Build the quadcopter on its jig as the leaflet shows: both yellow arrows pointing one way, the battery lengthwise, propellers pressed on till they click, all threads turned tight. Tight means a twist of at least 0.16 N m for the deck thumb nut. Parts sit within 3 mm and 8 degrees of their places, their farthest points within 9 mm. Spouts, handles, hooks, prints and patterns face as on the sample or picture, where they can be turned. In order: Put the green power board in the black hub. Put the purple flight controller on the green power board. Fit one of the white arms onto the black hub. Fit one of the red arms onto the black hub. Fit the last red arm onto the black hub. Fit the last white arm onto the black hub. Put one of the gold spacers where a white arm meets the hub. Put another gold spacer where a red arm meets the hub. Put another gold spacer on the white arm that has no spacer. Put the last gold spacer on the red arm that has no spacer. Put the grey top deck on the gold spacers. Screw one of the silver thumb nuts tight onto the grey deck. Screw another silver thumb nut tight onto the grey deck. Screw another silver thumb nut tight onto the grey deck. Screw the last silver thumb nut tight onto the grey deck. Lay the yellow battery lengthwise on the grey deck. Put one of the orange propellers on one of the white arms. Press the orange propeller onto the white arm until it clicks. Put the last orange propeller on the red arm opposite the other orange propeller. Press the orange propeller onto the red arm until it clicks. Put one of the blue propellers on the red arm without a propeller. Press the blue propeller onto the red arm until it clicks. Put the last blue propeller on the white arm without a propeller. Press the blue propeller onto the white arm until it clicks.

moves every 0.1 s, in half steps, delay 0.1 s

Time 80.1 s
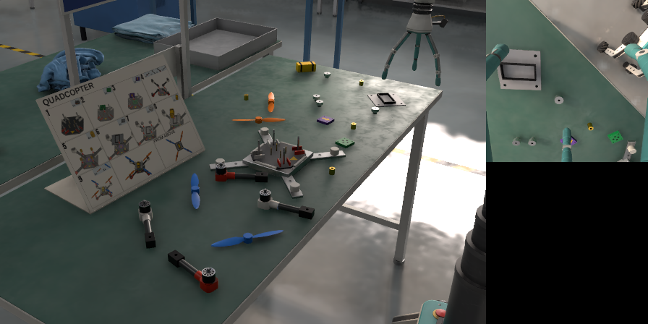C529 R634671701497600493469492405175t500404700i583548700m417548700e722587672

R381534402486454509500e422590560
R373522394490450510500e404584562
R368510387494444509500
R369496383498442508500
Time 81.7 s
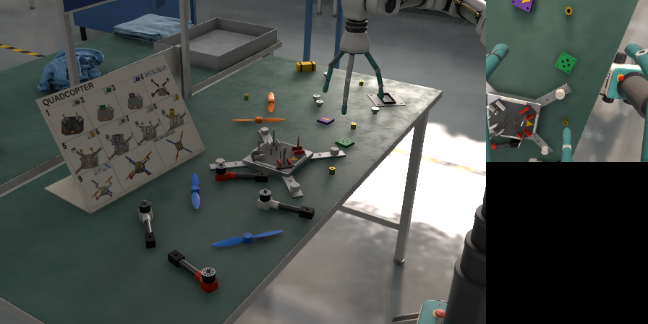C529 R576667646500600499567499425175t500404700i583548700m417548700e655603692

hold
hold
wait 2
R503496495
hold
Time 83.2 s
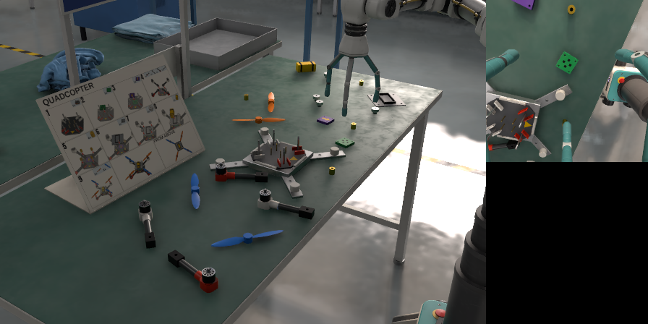C529 R575670646500600500568500426148t500420700i570540700m430540700e654603692

R500556498t500511500i491495500m509495500
R500554498t500511500i491494500m509494500
R501546496t500511500i491494500m510494500
R501536496t500511500i490494500m510494500
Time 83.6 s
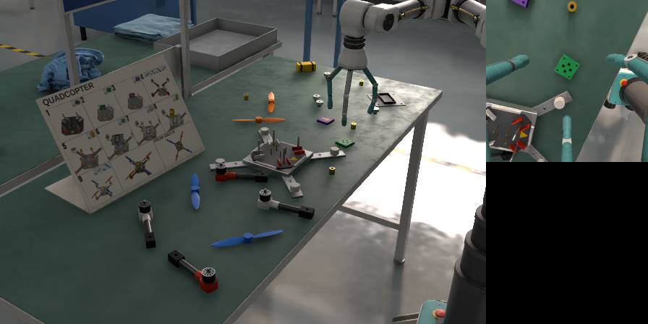C529 R575679646500600500568500426119t500435700i558533700m442533700e654607692

R503526496t500511500i490495500m510495500
R500516498t500511500i490495500m510495500
Rt500512500i490494500m510494500
Rt500512500i490494500m510494500
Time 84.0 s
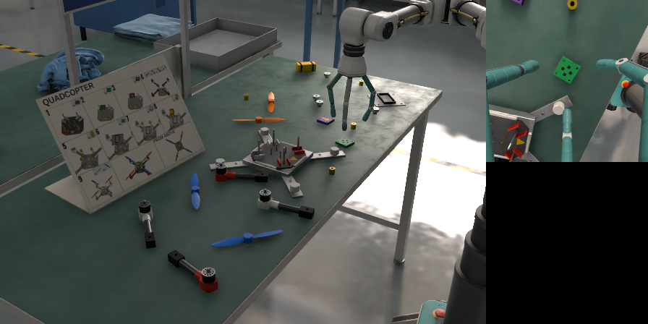C529 R575684646500600500568500426089t500450700i545526700m455526700e654610692

Rt500511500i490494500m510494500
Rt500505500i495498500m504497500
Rt500503500i495497500m505497500
Rt500504499i496498499m504498499
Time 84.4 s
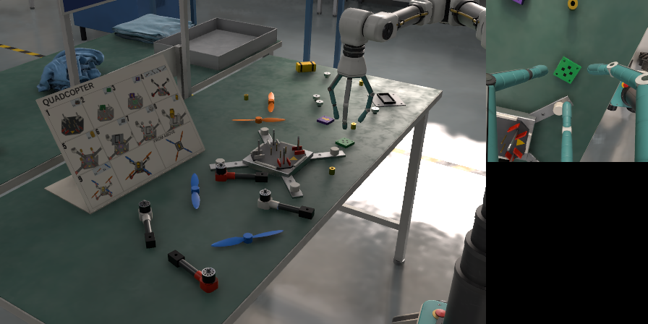C529 R575684646500600500568500426066t500462700i535520700m465520700e654610692

R501500496t500501500i498499500m502499500
R499508494i499499500m501500500
R497524493500502500500t500499500
R497546495e496514499
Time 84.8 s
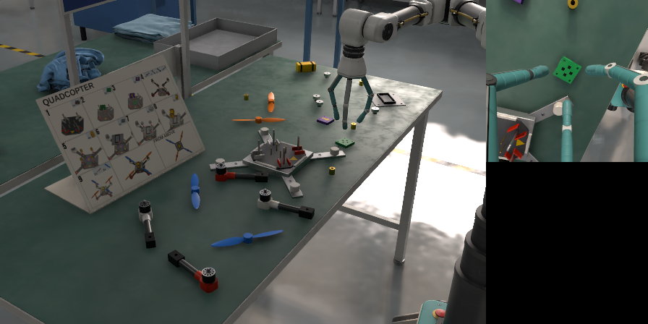C529 R575685645500600500568500426061t500464700i532518700m468519700e654610692

R498562498
R500568498
R502562498
R503550496
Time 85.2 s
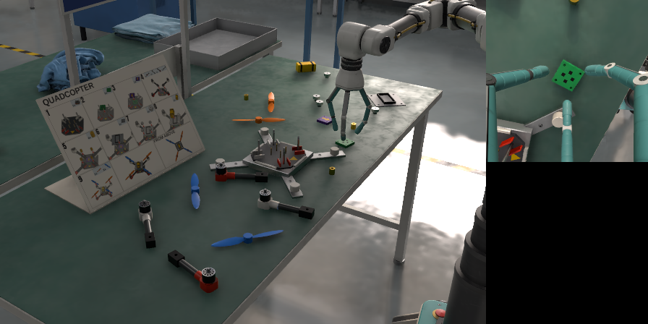C529 R575695645500600500567500426060t500464699i532518700m468519700e653613691

R502536498
R500520498
R500508498
hold
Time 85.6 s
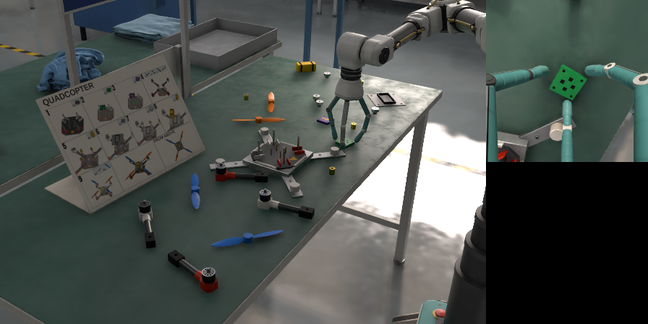C529 R575701645500600500567500426060t500464699i532518699m468519699e653616691

Rm500499500
hold
hold
R500502498i499500500
R500504498
hold
R500506498
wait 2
R503502496i498500501
R503500496
hold
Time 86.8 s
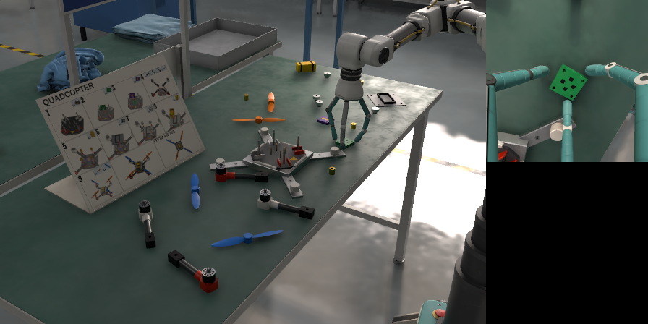C529 R575701645500600500567500426060t500464699i532518699m469519699e653616691

Rm500499501
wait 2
Rt500505500i495498500m505497500
hold
Rt500505500
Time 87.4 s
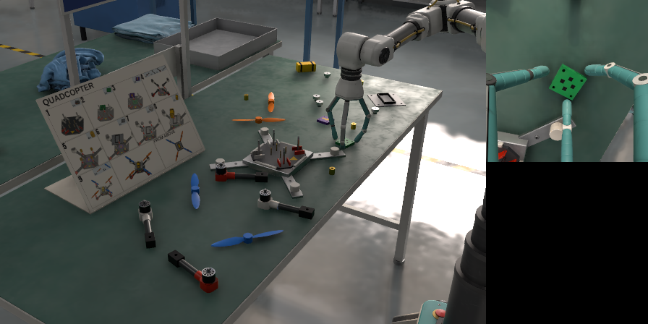C529 R575701645500600500567500426059t500465699i532518700m469518700e653616691

Rt500505500i495498500m505497500
Rt500505500i495498500m505497500
Rt500505500i495498500m505497500
Rt500504500i495497499m505497499
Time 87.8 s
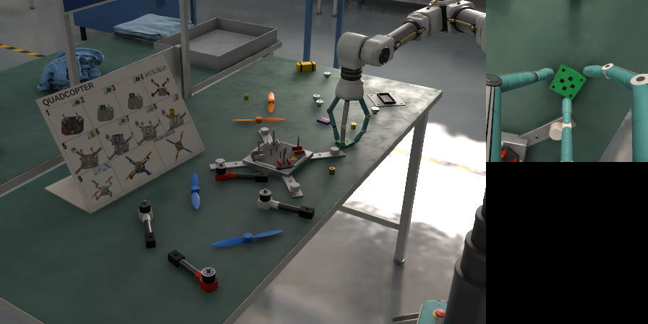C529 R575701645500600500567500426049t500473699i529516700m472516700e653616691

Rt500505500i495497499m505497499
Rt500505500i495497500m505497500
Rt500502499i496498499m504498499
Rt500505498i491495498m510495498
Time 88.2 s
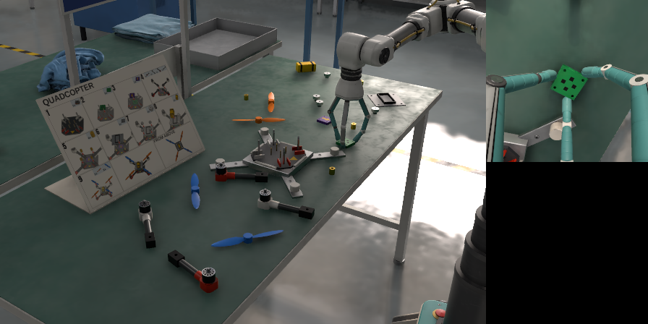C529 R575701645500600500567500426043t500477700i527515700m474515700e653616691

Rt500508497i485492496m515492496
Rt500509498i485492496m516491496
Rt500508498
Rm514492496
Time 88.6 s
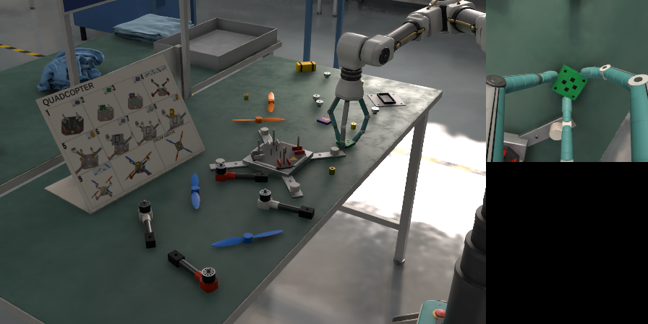C529 R575701645500600500567500426039t500479698i525514699m475514699e653616691

Ri486493496
Rm514493496
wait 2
R500492498
R500478498
R500446498i485494496m515493496
R497414495
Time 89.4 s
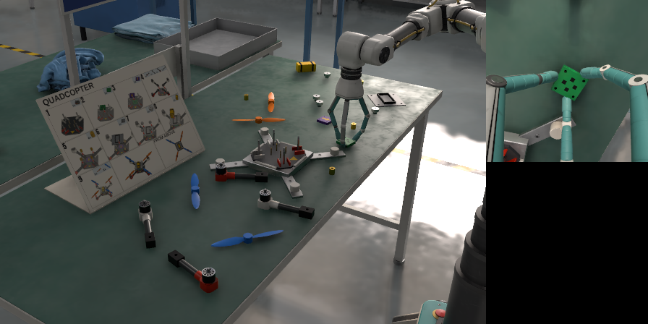C529 R575700645500600500567500426039t500479698i525514699m475514699e653616691

R480390488500498500500e480454498
R456384475500494498500e447450491
R417404455500488498500e406456481
R385430436500484498500
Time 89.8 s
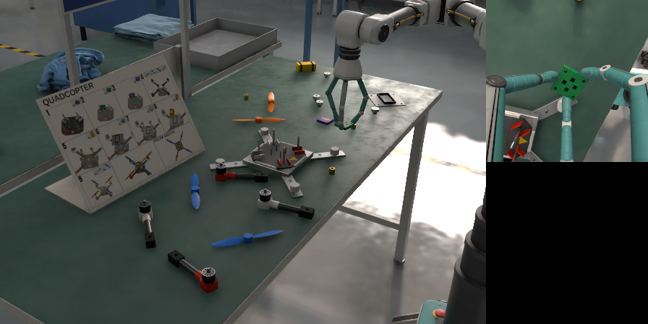C529 R571683643500600500568500427039t500479698i525514699m475514699e650610691

R361462422500482500500
R349482418500480500500i485494496m516494496
R347494418500480500500
R349498418502480502500e362498419
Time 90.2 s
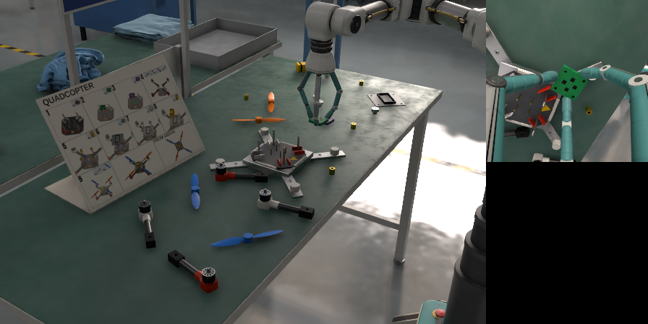C529 R548676631501600500576499434039t500479698i525514699m475514699e627606684

R364500425502482502500
R384502438502484502500
R421518455500488502500
R454534474
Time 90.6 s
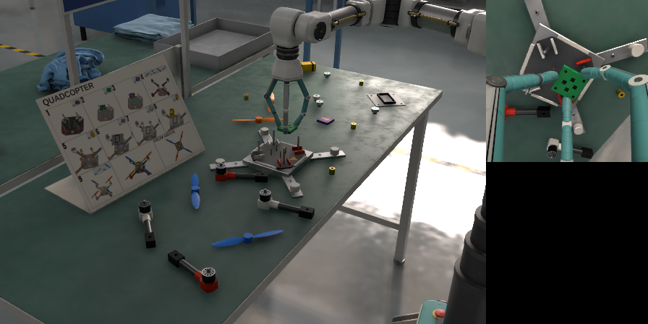C529 R526677620501600501582499443039t500479698i525514699m475514699e605606670

R482540488
R496532497
R500518498
hold
